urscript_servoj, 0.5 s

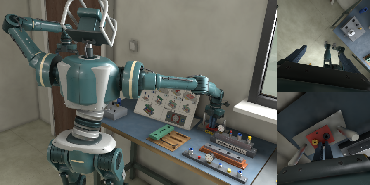R joints 80 77 -109 57 -75 66 -158, 380 -649 849, -1 0 -100, -71 -71 0, 9. L joints -16 133 31 116 131 -80 40, 365 268 1161, 0 0 -100, 0 -100 0, 110. Torso joints 426. Base. Camera -1137 -439 1597, 92 16 -36, 18 -98 5
servoj([1.3987, 1.3398, -1.9013, 0.9940, -1.3171, 1.1470, -2.7532]) # right
rq_move(234) # right
servoj([-0.2799, 2.3221, 0.5420, 2.0179, 2.2859, -1.3992, 0.6980]) # left
rq_move(0) # left
set_torso([0.426])
set_base([0.000, 0.000, 0.0000])

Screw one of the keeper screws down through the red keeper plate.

servoj([1.4314, 1.3406, -1.9498, 0.9994, -1.3019, 1.1314, -1.5690]) # right
rq_move(241) # right
servoj([-0.2806, 2.3221, 0.5418, 2.0186, 2.2853, -1.3982, 0.6985]) # left
set_base([0.000, 0.000, 0.0001])
